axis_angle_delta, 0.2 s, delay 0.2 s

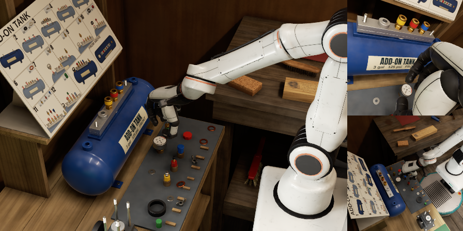R 516 -123 193, 7 8 -99, 75 -66 0, 18, tips 24 39 155, 24 95 156, 9 62 106, -14 57 94, -30 56 84. Base. Camera 187 1088 1263, 18 -76 -63, -97 -24 1

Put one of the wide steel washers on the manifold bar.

position: 2.4 0.5 -6.7; rotation: -0.33 0.32 -0.89 11.6; gripper: 1.8; thumb: 0.0 0.0 0.0; index: 0.0 0.0 0.0; middle: 0.0 0.1 0.0; ring: 0.0 0.0 0.0; little: 0.0 0.0 -0.1
base: 0.0 0.0 0.0
